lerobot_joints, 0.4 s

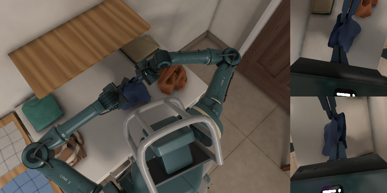R joints 104 72 -88 129 98 -66 -36, 408 -191 997, 35 42 -84, 92 -1 38, 4. L joints 100 17 -86 111 -102 67 4, 410 -95 997, 33 -47 -82, -93 0 -37, 3. Torso joints 317. Base. Camera 7 129 1891, 31 -30 -90, -68 -73 1
{"right_j1.pos": 103.9, "right_j2.pos": 72.1, "right_j3.pos": -88.2, "right_j4.pos": 129.0, "right_j5.pos": 97.9, "right_j6.pos": -66.2, "right_j7.pos": -35.8, "right_grip.pos": 3, "left_j1.pos": 100.3, "left_j2.pos": 17.3, "left_j3.pos": -86.0, "left_j4.pos": 111.4, "left_j5.pos": -101.7, "left_j6.pos": 66.8, "left_j7.pos": 3.5, "left_grip.pos": 3, "t1.pos": 317.5, "forward.pos": 0.0, "left.pos": 0.0, "turn_left.pos": 0.0}

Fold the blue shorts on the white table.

{"right_j1.pos": 108.9, "right_j2.pos": 71.3, "right_j3.pos": -83.3, "right_j4.pos": 131.9, "right_j5.pos": 103.5, "right_j6.pos": -71.9, "right_j7.pos": -30.5, "right_grip.pos": 0, "left_j1.pos": 104.8, "left_j2.pos": 19.1, "left_j3.pos": -81.2, "left_j4.pos": 115.5, "left_j5.pos": -96.1, "left_j6.pos": 71.2, "left_j7.pos": 5.9, "left_grip.pos": 1, "t1.pos": 317.5, "forward.pos": -0.2, "left.pos": 0.0, "turn_left.pos": 0.0}
